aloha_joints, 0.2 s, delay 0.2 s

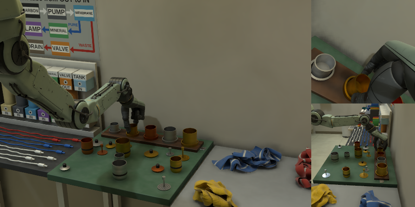R joints -17 39 55 -2 -57 4, 799 226 55, 0 0 -100, 98 22 0, 25, tips 19 25 149, 20 83 150, 9 54 76, -13 52 67. Torso joints 672. Base. Camera -595 -1107 895, 71 61 -36, 64 -77 -4
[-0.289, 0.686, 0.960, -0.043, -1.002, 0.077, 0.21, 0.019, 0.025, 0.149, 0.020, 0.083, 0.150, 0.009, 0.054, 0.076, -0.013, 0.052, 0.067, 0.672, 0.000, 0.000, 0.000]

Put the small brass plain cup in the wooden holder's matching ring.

[-0.289, 0.683, 0.972, -0.043, -1.012, 0.077, 0.26, 0.019, 0.020, 0.149, 0.020, 0.088, 0.150, 0.009, 0.054, 0.076, -0.013, 0.052, 0.067, 0.672, 0.000, 0.000, 0.000]
